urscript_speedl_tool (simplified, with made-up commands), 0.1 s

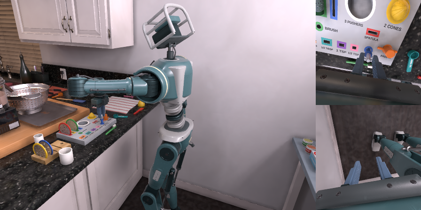R 229 1051 1415, -3 96 -27, -18 -28 -94, 40. L -338 527 1135, 0 100 -1, 38 0 92, 21. Base. Camera 1529, 1 37 93, 100 -2 0

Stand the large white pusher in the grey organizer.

right: speedl(in_tool([0.000, 0.000, 0.000, 0.00, 0.00, 0.00]), a=5)
right: rq_move(161)
left: speedl(in_tool([0.001, -0.001, -0.105, 0.00, 0.00, 0.00]), a=5)
left: rq_move(206)
set_base([0.000, 0.000, 0.00])
